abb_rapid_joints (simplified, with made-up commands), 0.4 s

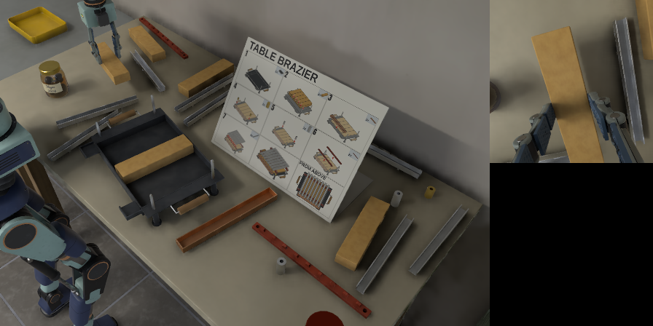R joints -33 29 -22 107 15 47 -73, 486 128 106, 0 1 -100, 97 -24 0, 53. Torso joints 415. Base. Camera -165 -1090 963, 51 47 -72, 68 -73 1
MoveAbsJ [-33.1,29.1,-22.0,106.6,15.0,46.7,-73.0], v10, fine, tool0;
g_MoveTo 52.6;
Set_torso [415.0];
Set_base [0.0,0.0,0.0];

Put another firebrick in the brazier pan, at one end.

MoveAbsJ [-34.4,20.2,-28.1,115.5,13.1,47.0,-61.2], v200, fine, tool0;
g_MoveTo 40.9;
Set_base [0.0,0.1,0.0];
